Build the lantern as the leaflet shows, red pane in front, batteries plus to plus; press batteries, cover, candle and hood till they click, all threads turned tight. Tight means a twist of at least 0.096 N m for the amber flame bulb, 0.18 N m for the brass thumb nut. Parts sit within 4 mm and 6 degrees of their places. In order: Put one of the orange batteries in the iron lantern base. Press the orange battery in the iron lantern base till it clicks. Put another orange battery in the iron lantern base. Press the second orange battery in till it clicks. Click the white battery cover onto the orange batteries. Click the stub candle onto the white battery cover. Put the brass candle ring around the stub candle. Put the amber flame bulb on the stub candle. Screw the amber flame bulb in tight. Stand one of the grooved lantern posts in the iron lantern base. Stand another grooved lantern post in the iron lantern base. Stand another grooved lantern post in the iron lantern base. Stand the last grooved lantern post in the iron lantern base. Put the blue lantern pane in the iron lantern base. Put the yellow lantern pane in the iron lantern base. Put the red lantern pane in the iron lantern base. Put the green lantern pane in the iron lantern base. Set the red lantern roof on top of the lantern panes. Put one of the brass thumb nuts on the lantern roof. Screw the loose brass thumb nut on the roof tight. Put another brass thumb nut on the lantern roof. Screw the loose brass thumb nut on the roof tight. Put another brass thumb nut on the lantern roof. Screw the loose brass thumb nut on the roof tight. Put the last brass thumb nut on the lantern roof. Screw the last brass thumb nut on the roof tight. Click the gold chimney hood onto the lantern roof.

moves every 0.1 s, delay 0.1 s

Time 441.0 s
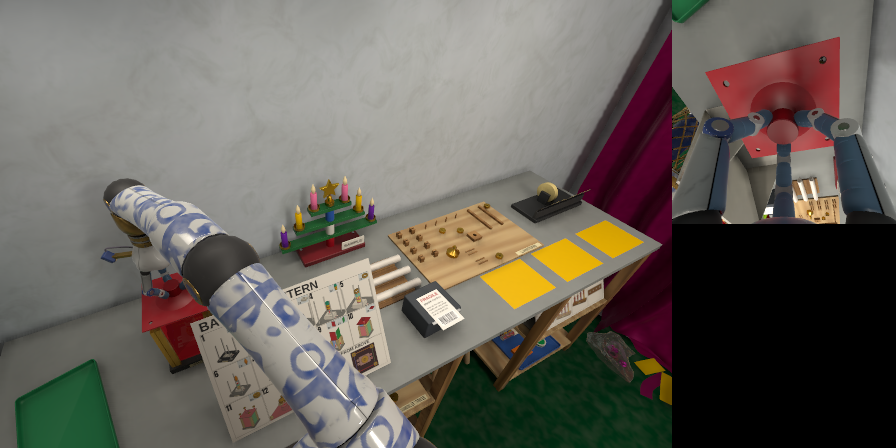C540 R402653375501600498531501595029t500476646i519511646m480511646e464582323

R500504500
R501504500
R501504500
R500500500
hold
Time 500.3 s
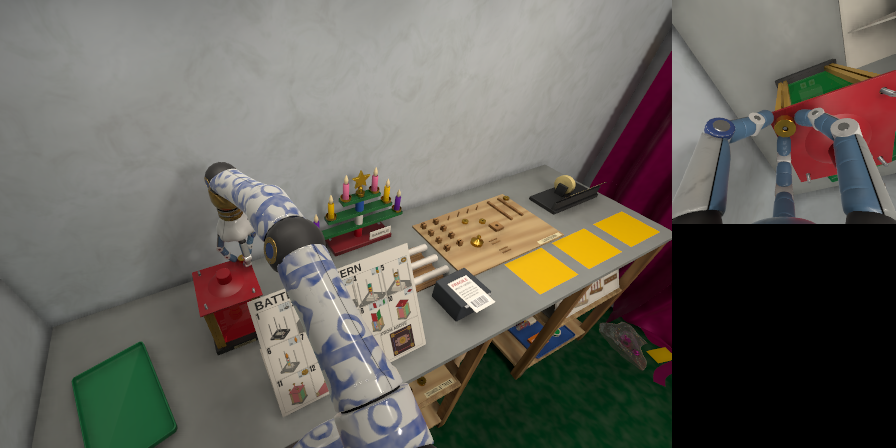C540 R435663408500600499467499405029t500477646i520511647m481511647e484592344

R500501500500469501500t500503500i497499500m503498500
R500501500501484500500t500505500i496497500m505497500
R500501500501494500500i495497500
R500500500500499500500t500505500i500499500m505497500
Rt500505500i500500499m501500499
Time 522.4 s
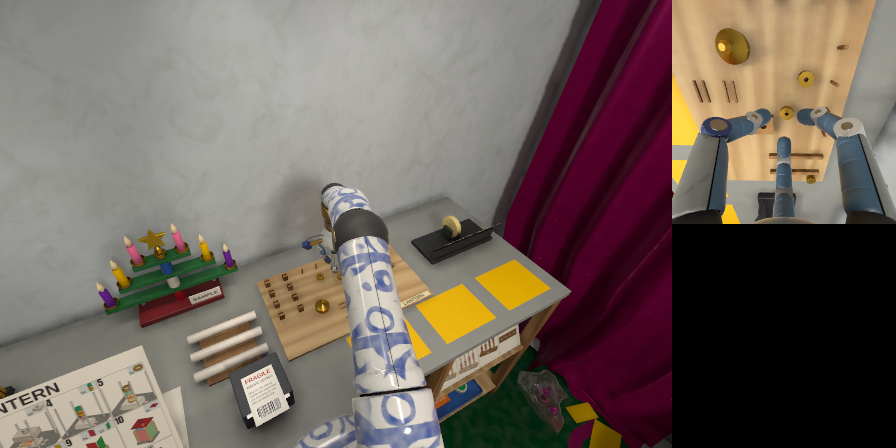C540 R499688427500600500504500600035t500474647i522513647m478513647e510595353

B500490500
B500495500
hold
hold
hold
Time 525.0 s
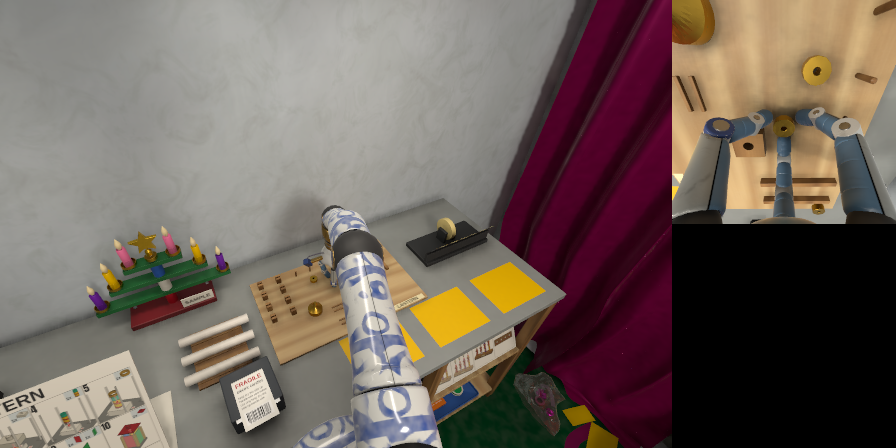C540 R498707429499600501505499600029t500477647i520511647m480511647e510609356

Rt500505500i495498500m505497500
Rt500506500i495498500m505497500
Rt500501499i499499499m501499499
Rt500504498i495497497m506497497
Rt500507496i491494495m510494495
Rt500510496i489493494m512493494
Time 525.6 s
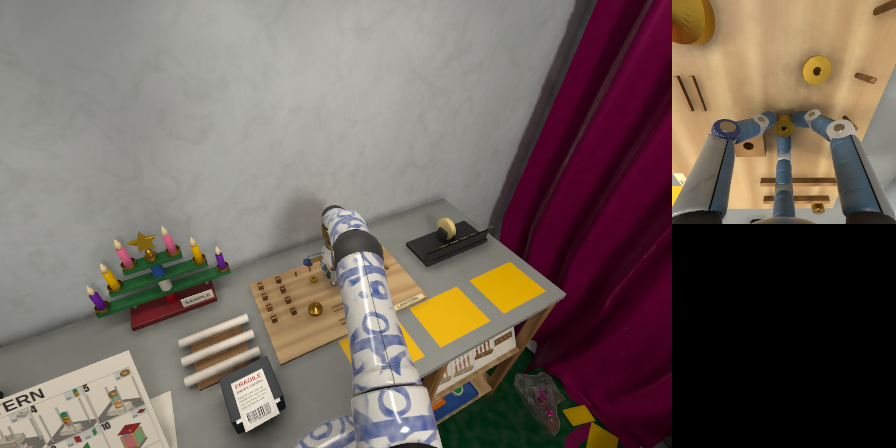C540 R498707429499600501505499600021t500482647i516510647m484509647e510609356

hold
hold
R496492498500498500500
R491484494500494500500
R483482488500489500500
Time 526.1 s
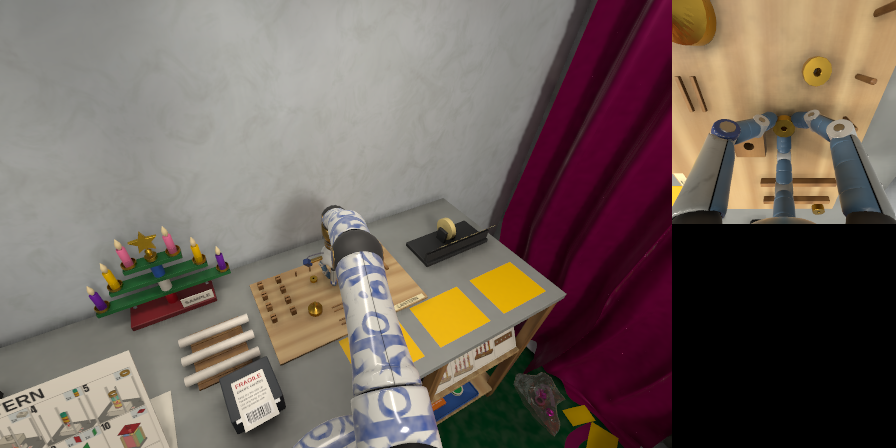C540 R498706428499600501504499600019t500482647i516509646m485509646e510607355

R476485482500484500500
R471487480500481500500
R471487479499481500500
R472487480499481500500
R472487480499481500500
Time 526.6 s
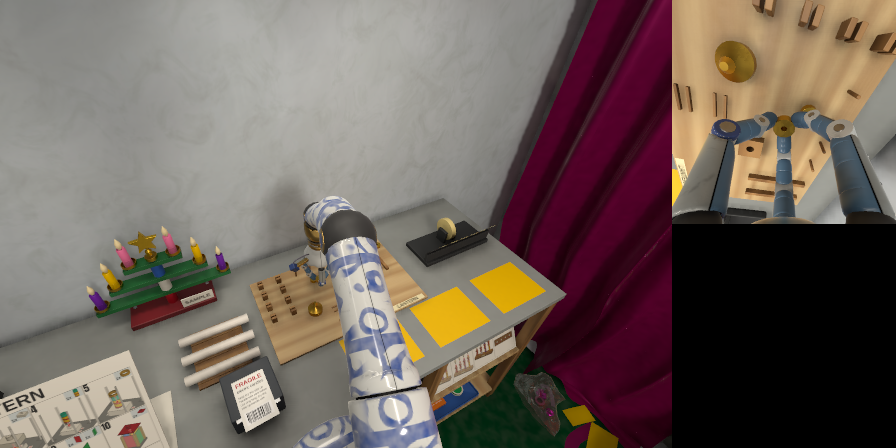C540 R485697419499600501475498597019t500482647i516509646m485509646e505593352

R472487480499481500500
R471487480499482500500
R471487480500482500500
R472488480500481500500
R472488480499481500500
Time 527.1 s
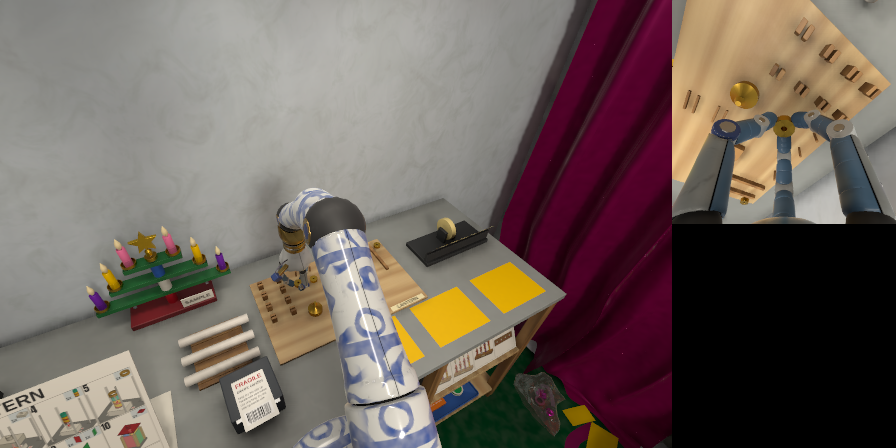C540 R470690409499600501443499582019t500482647i516509646m485509646e499583346

R472488480499481500500
R471487480499481500500
R472487480499481500500
R472487480500482500500
R472488480500482500500
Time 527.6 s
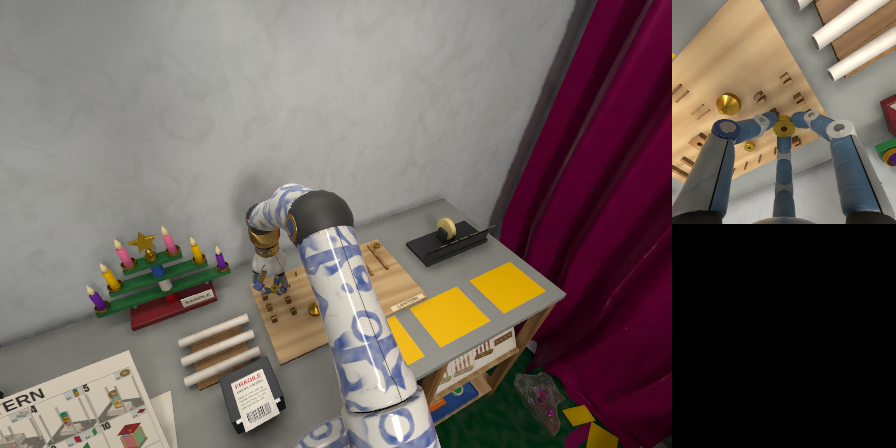C540 R455683398499600500418499557019t500482647i516509646m485509646e494577341

R472487480500481500500
R472488480499481500500
R472487480499481500500
R471487480499481500500
R472488480500482500500
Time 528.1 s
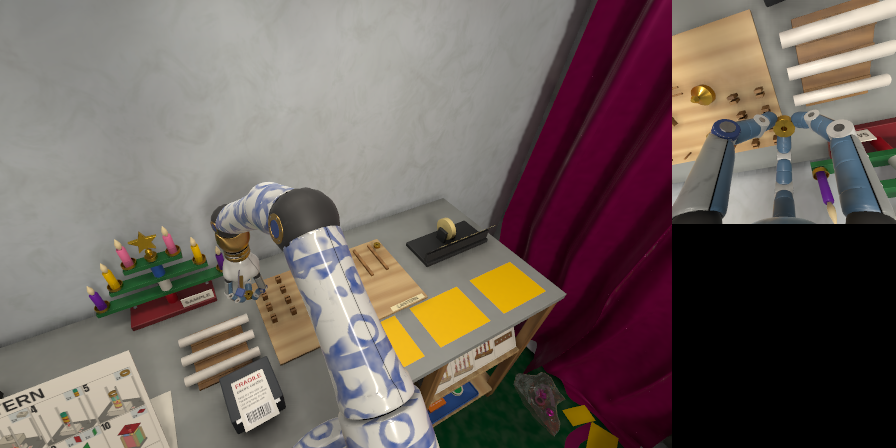C540 R440675387499600500403499526019t500482647i516509646m485509646e489573336

R471488480500482500500
R472488480500481500500
R471487480500481500500
R471487480500481500500i490494495m510492494
R472488480500481500500
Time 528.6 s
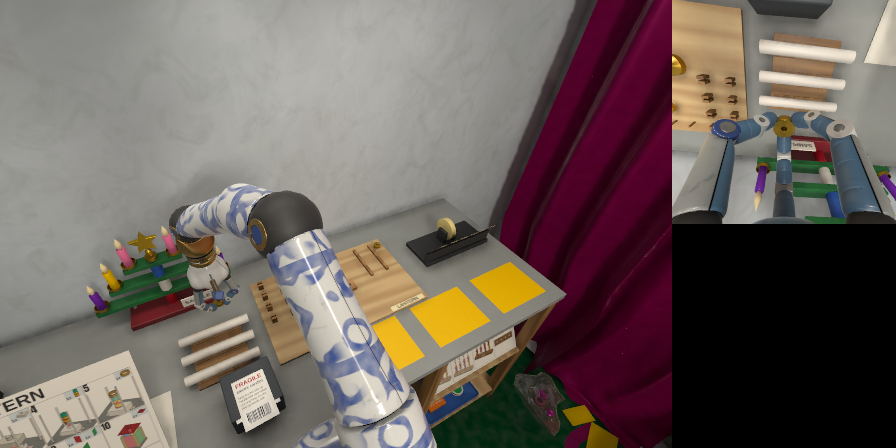C540 R424668376500600500400500491019t500482647i516509646m485509646e484571332

R472488480500482500500
R472487480499482500500
R471487480499481500500
R471488480500481500500
R471488480500481501500
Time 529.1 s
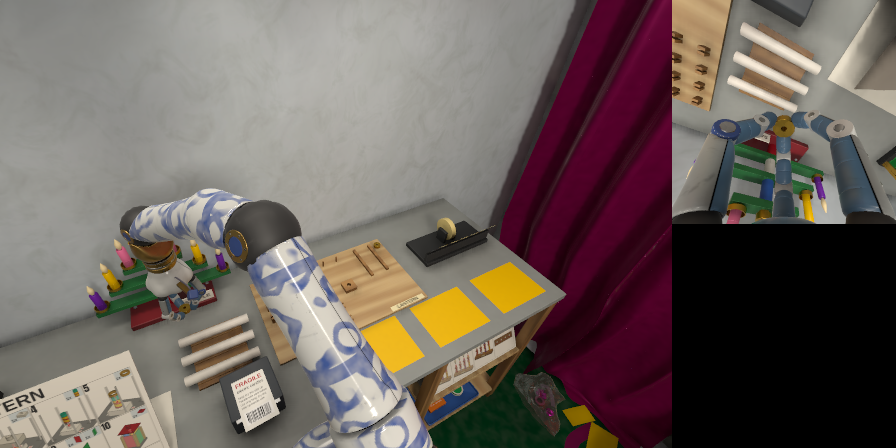C540 R409661365500600499410500457019t500482647i515509646m485508646e477572328

R472488480500481501500
R472488480500482500500
R471488480500482500500
R471487480500481500500
R473488481500482500500
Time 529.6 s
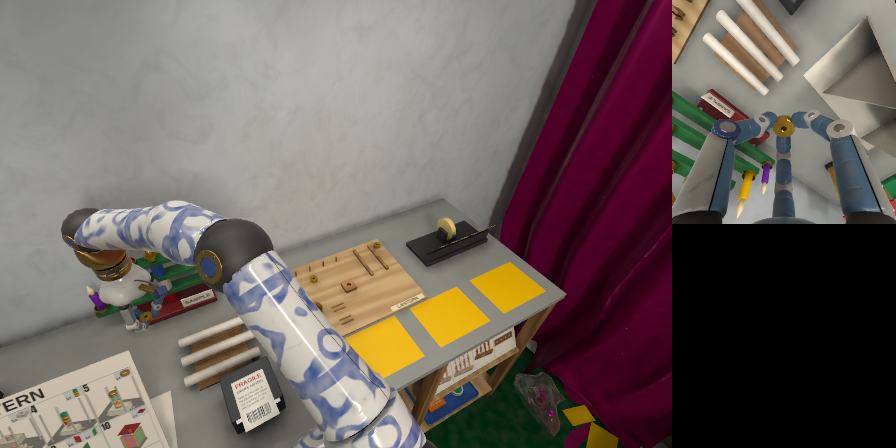C540 R394654354500600499430500429019t500482647i515509646m485508646e468577323

R479491485500486500500
R486495490500491501500
R493498495500495501500i491493496m510494495
hold
hold
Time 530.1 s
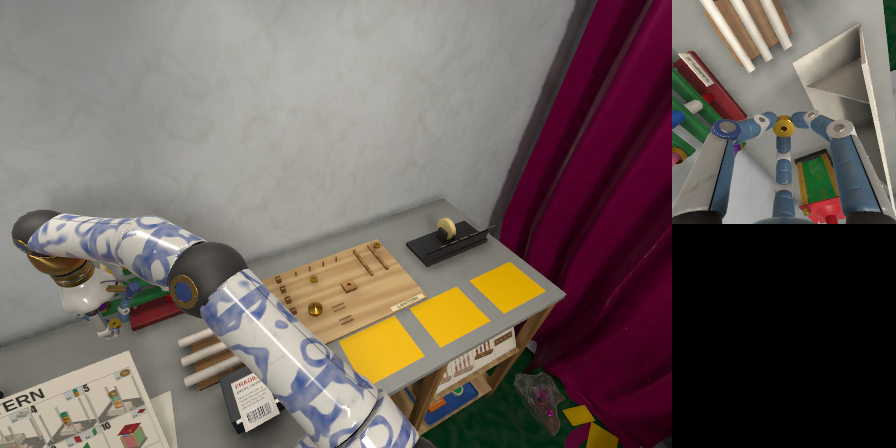C540 R384649347500600499448499415019t500482647i516509646m485508646e460582319

R501501501
hold
hold
hold
R501501500501500500500
hold
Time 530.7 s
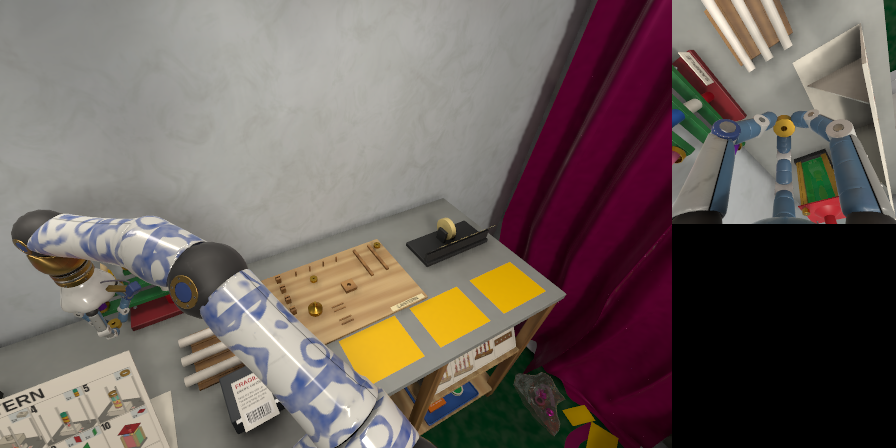C540 R384649347500600499448499415019t500482647i516509647m485509646e461582319

hold
hold
B500501500
B500505500
B500511500
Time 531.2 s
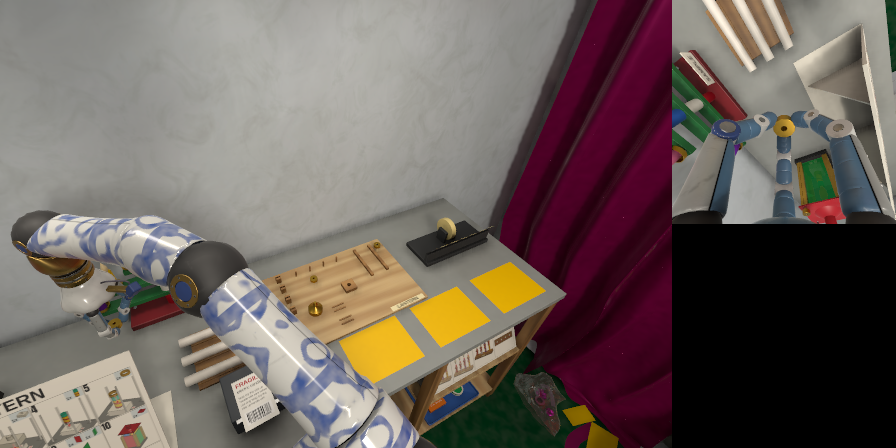C540 R384649347500600500448500415019t500482647i516509647m485509646e461581319

B500517500
B500523500
B500528500
B500533500
B500538500
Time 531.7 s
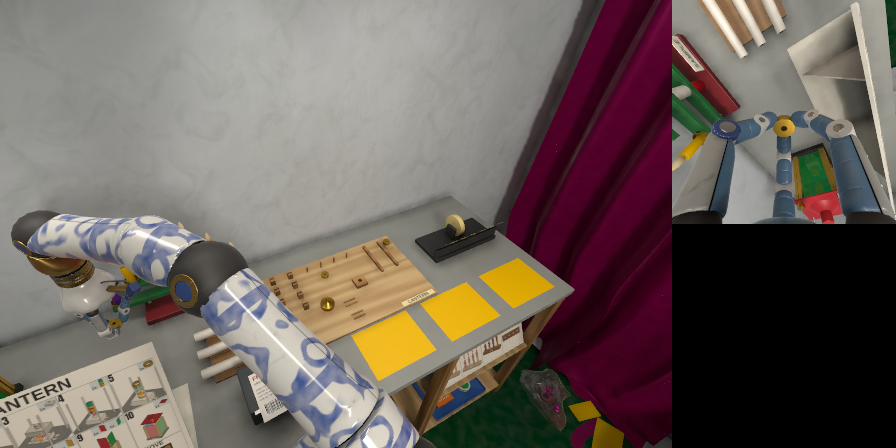C540 R384649347500600500448500415019t500482647i516509647m485509646e462581320

B500542500
B500544501
B499547501
Rt500510495i490494494m509493495 B499549500
B500551500
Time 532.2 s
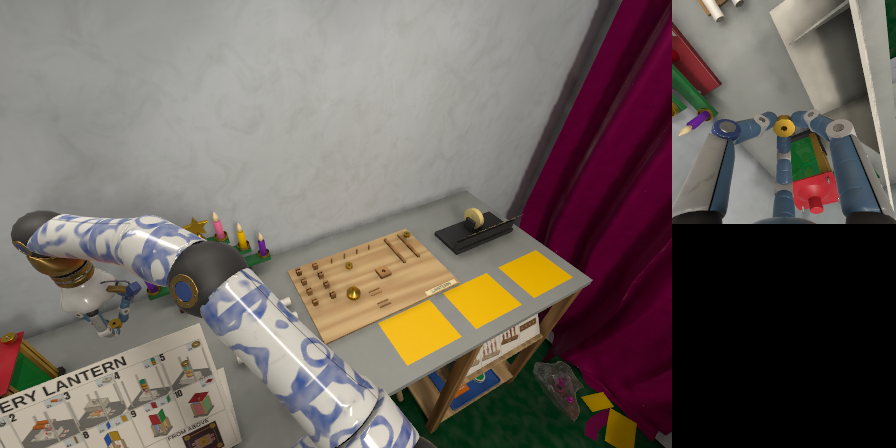C540 R384649347500600500448500415019t500482647i516509647m485509646e463581320

B500551500
B500551500
B500549500
B500548501
B500545501
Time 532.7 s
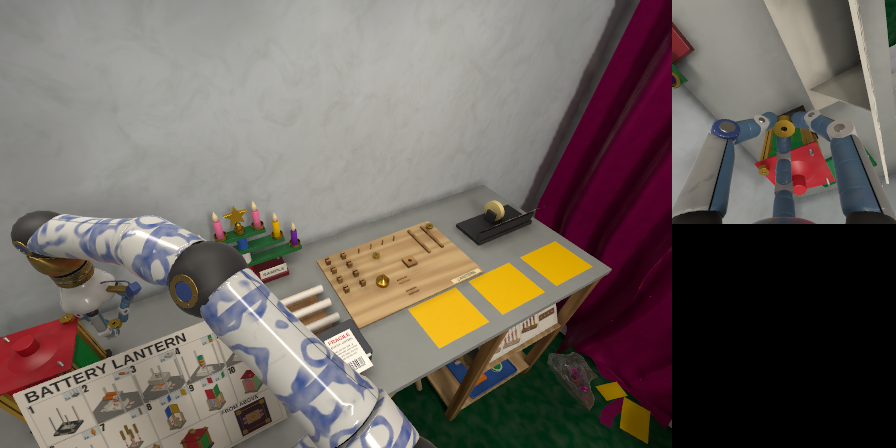C540 R384649347500600500448500415019t500483646i516509646m485508646e461581319

B500542500
B500539500
B500534500
B500529500
B500524500
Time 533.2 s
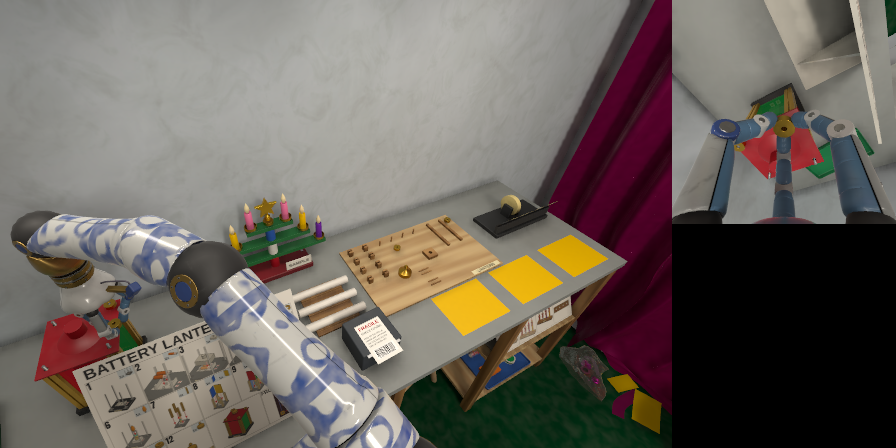C540 R384649347500600500448500415019t500483646i516509646m485508646e463581320

B500519500
B500513500
hold
hold
hold
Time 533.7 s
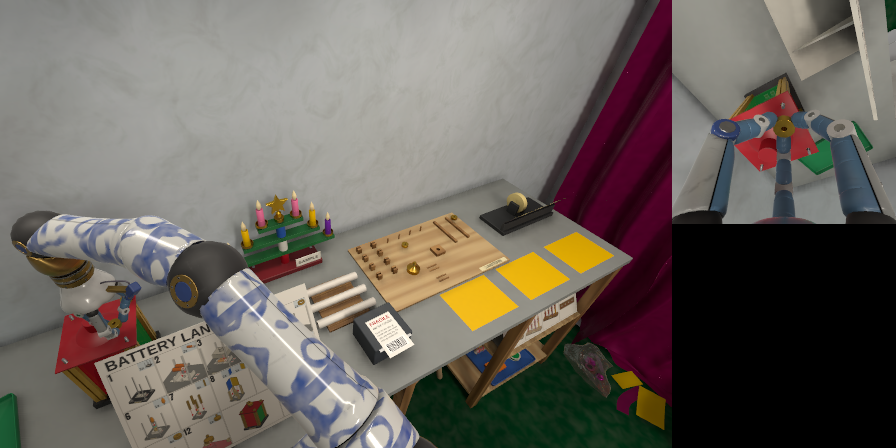C540 R384649347500600500448500415019t500483646i516509646m485508646e461581319

hold
R500503500
R501515501501500500500
R500526501502500501500
R500520501
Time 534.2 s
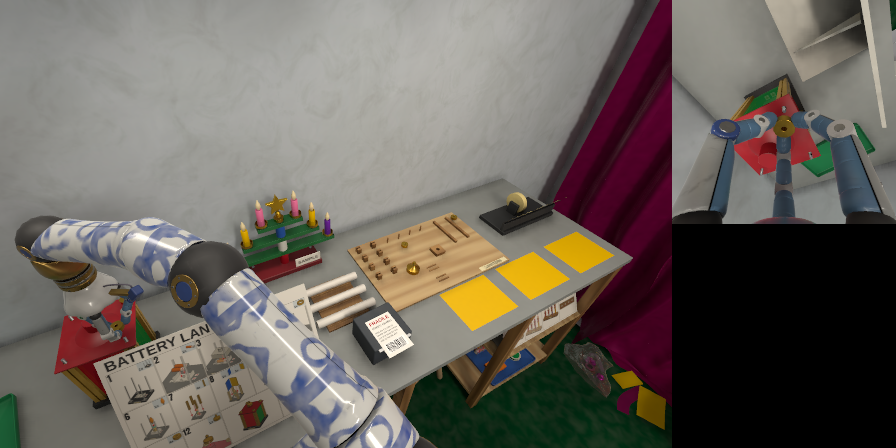C540 R384653347500600501448501415019t500483646i516509646m485508646e461582319

R500508500
Ri491493496m510494495
hold
hold
hold
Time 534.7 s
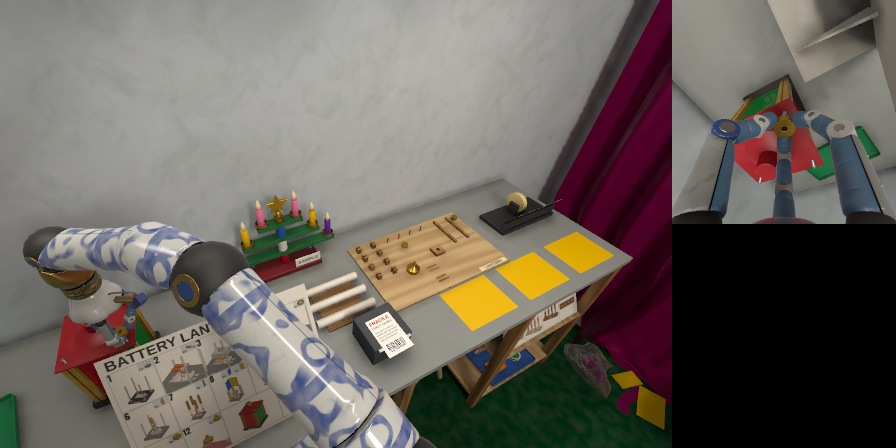C540 R384657347499600502448501415019t500483646i516509646m485509646e461582320

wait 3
R500500500
hold
hold
R500501500
hold
hold
R500502500
R499504500498500500500i489494495m509492495
R499505500497500500500
